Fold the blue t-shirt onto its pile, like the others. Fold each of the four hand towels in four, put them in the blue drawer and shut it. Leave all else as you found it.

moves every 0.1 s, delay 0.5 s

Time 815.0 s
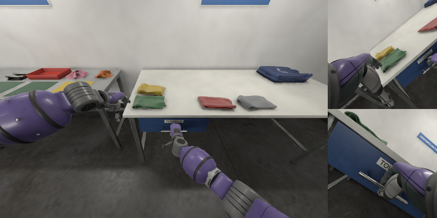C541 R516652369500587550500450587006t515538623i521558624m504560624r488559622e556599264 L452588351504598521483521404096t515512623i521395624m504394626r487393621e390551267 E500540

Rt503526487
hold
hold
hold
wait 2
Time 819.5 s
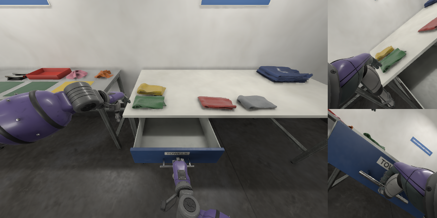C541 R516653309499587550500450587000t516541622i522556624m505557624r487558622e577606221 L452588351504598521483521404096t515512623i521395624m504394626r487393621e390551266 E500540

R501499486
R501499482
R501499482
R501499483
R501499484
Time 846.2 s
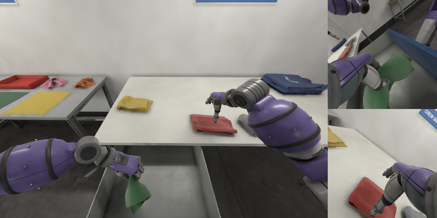C541 R559589352500599514499486599096t515488623i521604625m504606625r487607622e600575265 L467633293502600500400502500014t523464623i520433626m504437625r488440622e386561255 E500540

L500521500t495480492
L500513500i500517495r500502499
Lt495479492
hold
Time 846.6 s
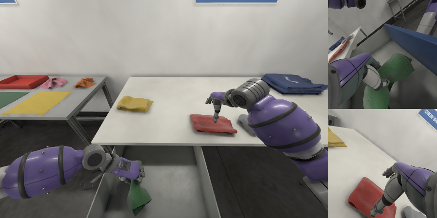C541 R559589352500599514499486599096t515488623i521604625m504606625r487607622e600575265 L467642293502600500400502500014t524464623i521434626m504437625r488440622e388564255 E500540

Li500518494m501507497
Lr500502500
hold
hold
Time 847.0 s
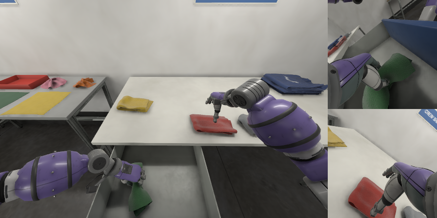C541 R559589352500599514499486599096t515488623i521604625m504606625r487607622e600575265 L467649293502600500400502500014t524464623i521434626m504437625r487440622e390568255 E500540

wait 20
L500504500
L500507500
L501509499
L500509500
L500509500
L500509500
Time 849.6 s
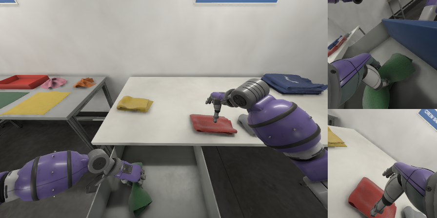C541 R559589352500599514499486599096t515488623i521604625m504606625r487607622e600575265 L467650293502600500400502500014t524464623i521434626m504437625r487441622e391568255 E500540

L500509500
L500508500
L500505499
hold
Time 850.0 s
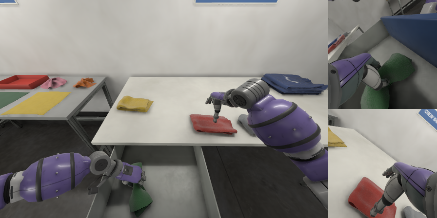C541 R559589352500599514499486599096t515488623i521604625m504606625r487607622e600575265 L467653293502600500400502500014t524464623i521434626m504437625r487441622e392570256 E500540

hold
hold
L500504500
L500507500
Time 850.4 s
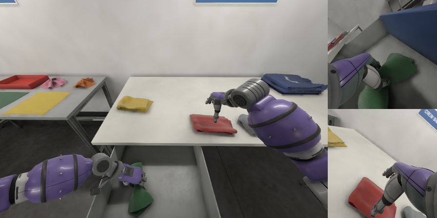C541 R559589352500599514499486599096t515488623i521604625m504606625r487607622e600575265 L467656293502600500400502500014t524464623i521434626m504437625r487441622e393572256 E500540

L499506500
hold
hold
hold
hold
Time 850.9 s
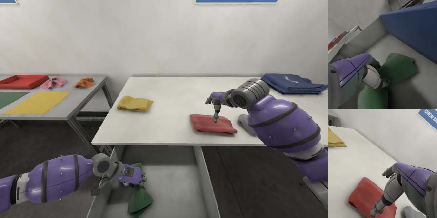C540 R559589352500599514499486599096t515488623i521604625m504606625r487607622e600575265 L468657293502600500400502500014t524464623i521434626m504437625r487441622e393573256 E500540

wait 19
Lt494480493i499517495
Lt493489497i499512497m500503499r500498500
L499503500t492502500i500504499m500499500r500494500
Lt491508501i500501499m500497500r500493499
Lt490507501r500494499
Lt490504500m500498500
Lt492504499i501498499m500497500r500496500
Lt493503499i501498500m500497500r500498500
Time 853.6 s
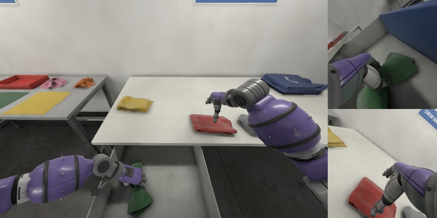C540 R559589352500599514499486599096t515488623i521604625m504606625r487607622e600575265 L468657293502600500400502500016t524466624i521433626m504436625r487439622e393573256 E500540

Li501498500m500497500
hold
Lt498502500i500496501m500498500r500497500
Lt499502500
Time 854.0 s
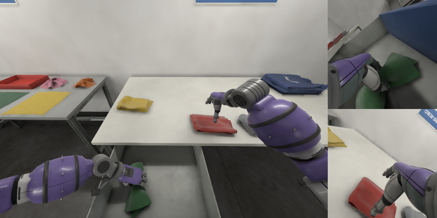C540 R559589352500599514499486599096t515488623i521604625m504606625r487607622e600575265 L467658293502600500400502500028t515475625i521433625m504433625r487432621e393573256 E500540

Lt500505500i500493500m500497500r500495500
L500502500t501504500i500494500m500497500
hold
Lt502502500
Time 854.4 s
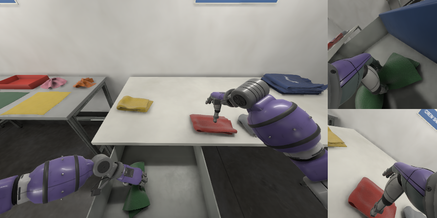C540 R559589352500599514499486599096t515488623i521604625m504606625r487607622e600575265 L467658293502600500400502500033t512478624i521431625m504429625r487430621e393573256 E500540

Lt502503500i500496500m500497500r500497500
Lt502503500m500496500
Lt502505500i500495500m500494500r500495500
Lt501502500i500498500m500496500
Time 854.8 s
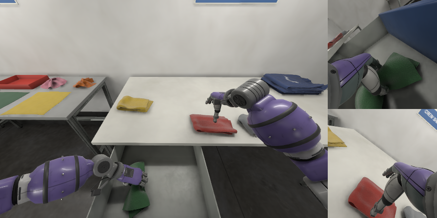C541 R559589352500599514499486599096t515488623i521604625m504606625r487607622e600575265 L467658293502600500400502501043t513483624i521423625m504426625r487426621e393573256 E500540

L500501500t500503500i500498500m500496500r500495500
hold
Lt500504500i500497500m500496500r500495500
hold
hold
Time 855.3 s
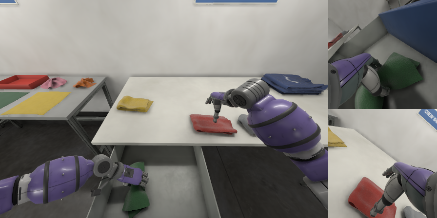C541 R559589352500599514499486599096t515488623i521604625m504606625r487607622e600575265 L467658293502600500400502501051t515487624i521419625m504421625r487422621e394573256 E500540

hold
Lt500503500i500497500m500497500r500497500
L500501500
hold
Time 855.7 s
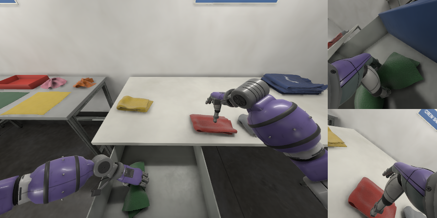C541 R559589352500599514499486599096t515488623i521604625m504606625r487607622e600575265 L467659293502600500400502501057t515489624i521417625m504417625r487416621e394573256 E500540

hold
Lt500503500i500497500m500497500r500497500
hold
hold
hold
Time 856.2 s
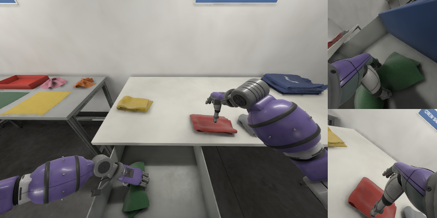C541 R559589352500599514499486599096t515488623i521604625m504606625r487607622e600575265 L467659293502600500400502501064t515493624i521413625m504414625r487413621e394573256 E500540

Lt500503500i500497500m500497500r501497500
hold
L500501500
Lr500499500
Lt500503500i500497500m500497500r500497500
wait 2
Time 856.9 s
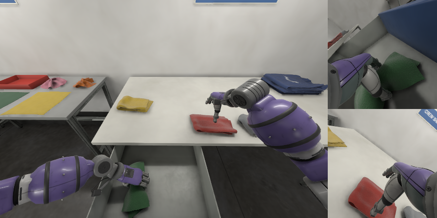C541 R559589352500599514499486599096t515488623i521604625m504606625r487607622e600575265 L467659293502600500400502501073t515497624i521409626m504409625r487408621e394573256 E500540

hold
Lt500503500i499497500m500497500r500497500
hold
hold
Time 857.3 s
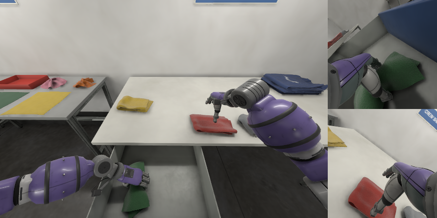C541 R559589352500599514499486599096t515488623i521604625m504606625r487607622e600575265 L467659293502600500400502501080t515501624i522405626m504406625r488405621e394573256 E500540

hold
Lt500503500i500498500m500497500r500497500
L500501500
hold
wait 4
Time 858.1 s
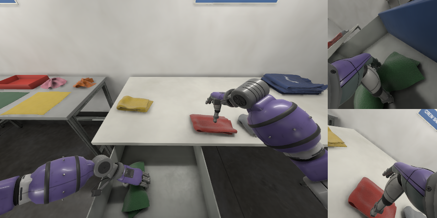C541 R559589352500599514499486599096t515488623i521604625m504606625r487607622e600575265 L467659293502600500400502501091t515506624i521400625m504401625r488400622e394573256 E500540

hold
L500491500
L500481500
L500477501
L500477500e493486502
L500477500
L500478500
L500478500
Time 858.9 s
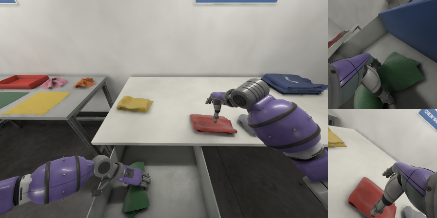C541 R559589352500599514499486599096t515488623i521604625m504606625r487607622e600575265 L467657293502600500400502501092t515507624i521400626m504400625r488399621e393572255 E500540

L499477500
L496474501
L492473502
L490472503
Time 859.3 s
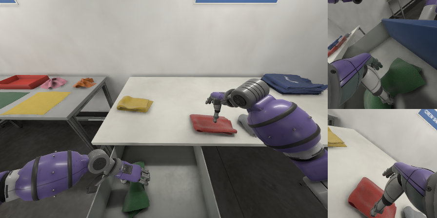C541 R559589352500599514499486599096t515488623i521604625m504606625r487607622e600575265 L467647293502600501400502500092t515507624i521400626m504400625r488399621e389566255 E500540

L489473503
L489473503
L490472503
L490473503
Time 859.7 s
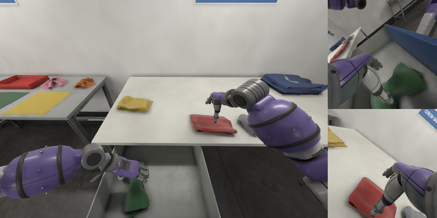C541 R559589352500599514499486599096t515488623i521604625m504606625r487607622e600575265 L466637293502600500400502501092t515507624i521400626m504400625r488399621e386561254 E500540

L489472503
L490473503
L491474503
L494484502
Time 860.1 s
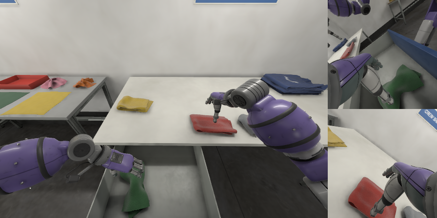C541 R559589352500599514499486599096t515488623i521604625m504606625r487607622e600575265 L462625294502600501400502501092t515507624i521400626m504400625r488399621e383555251 E500540

L497494500
hold
L500500500
hold
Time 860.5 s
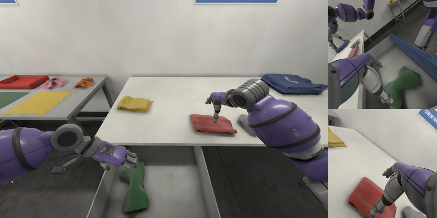C541 R559589352500599514499486599096t515488623i521604625m504606625r487607622e600575265 L457613295502600501400502501092t515507624i521400626m504400625r488399621e380549248 E500540

hold
hold
hold
hold
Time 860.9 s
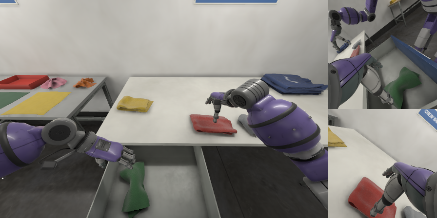C541 R559589352500599514499486599096t515488623i521604625m504606625r487607622e600575265 L456610296502600500400502501092t515507624i521400626m504400625r488399621e380549248 E500540

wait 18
Li501499500m500499500r500501500
Lt500502500i501497500m501498500r500517500
Lt500504499i502495499m502496500r500545487
Lt500505499i502496499m502495500r502556462
Lm502495500r502541448
Lm501497500r502518461
Lr501503483
Lr501501494
Lr500499496
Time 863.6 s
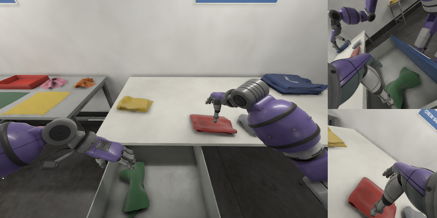C541 R559589352500599514499486599096t515488623i521604625m504606625r487607622e600575265 L456610296502600500400502501096t515509624i522397625m505398625r487419620e380549248 E500540

L500500501500498501500t500498501i500501501m500502500
L501501503499492501500
L501501505499486501500t500497501i500503501m500503500
L501501506499483501500t500496501i500503501m500504500
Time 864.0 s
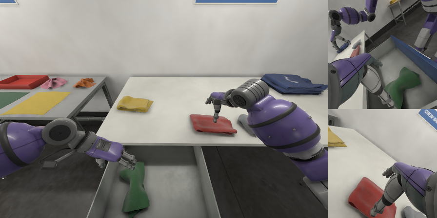C541 R559589352500599514499486599096t515488623i521604625m504606625r487607622e600575265 L456610296502600500400502501096t515512623i523395624m506394625r490460570e380549248 E500540

L501500507499481501500t500496501m500503500
L502501507498482502500t500496501i500499500m500501500e498495500
L502501507498482502500t500491502i500502501m500503501r500500498e499497501
L502501507499482502500t500498500i501502500m500504500r500501500
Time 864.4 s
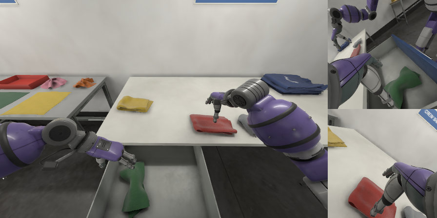C541 R559589352500599514499486599096t515488623i521604625m504606625r487607622e600575265 L456610296501600500400501495096t515511623i523396625m506395625r490460566e380549248 E500540

L501501506499481501500t500498500m500505500
L501500506499482501500t500500499i500501499r500500501
L501500506499482502500t500498499i500502499m500504500
L502501507499482502500i500503500
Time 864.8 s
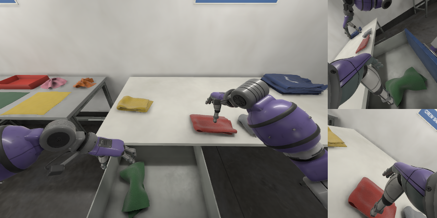C540 R559589352500599514499486599096t515488623i521604625m504606625r487607622e600575265 L457611299499600498405499470093t515507625i523399626m506398625r490459566e379547247 E500540

L501501507499482501500t500497500i500504500m500505500
L501501506499482501500t500499500i500501500m500501500
L501501506498482502500t500492501i500503500m500503500r500500499
L501501507498482502500t500498500m500502500r501500500
